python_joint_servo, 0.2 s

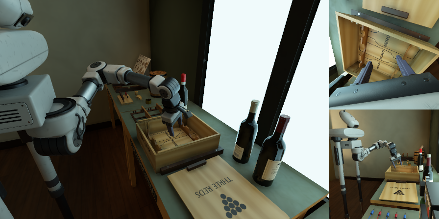R joints -70 108 81 126 89 87 -2, 672 67 167, 26 19 -95, -79 -53 -32, 66. Torso joints 554. Base. Camera 377 -508 576, 34 83 -44, 92 -38 1
arm.servo_j([-1.224, 1.881, 1.417, 2.201, 1.556, 1.524, -0.031])
arm.gripper.move(0.066)
torso.move(0.554)
base.move(0.000, 0.000, 0.000)

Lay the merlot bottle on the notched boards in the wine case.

arm.servo_j([-1.052, 1.910, 1.472, 2.198, 1.713, 1.537, -0.437])
